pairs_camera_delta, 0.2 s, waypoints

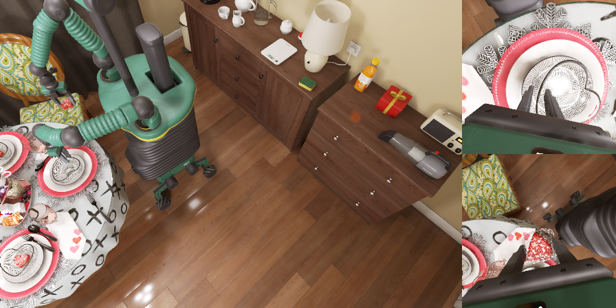R -903 -279 1532, 0 46 89, 97 -21 11, 62. L -931 26 1582, 0 53 85, 6 84 -53, 26. Base. Camera 1436, 0 -46 -89

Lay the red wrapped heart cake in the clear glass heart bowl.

R: position x=+0 y=+0 z=+0 rotation rx=+0.1 ry=+0.1 rz=-0.1 grip=-1 | L: position x=+0 y=-6 z=-10 rotation rx=-0.7 ry=+0.3 rz=-0.2 | base forward=+0 left=+0 turn_left=+0.0
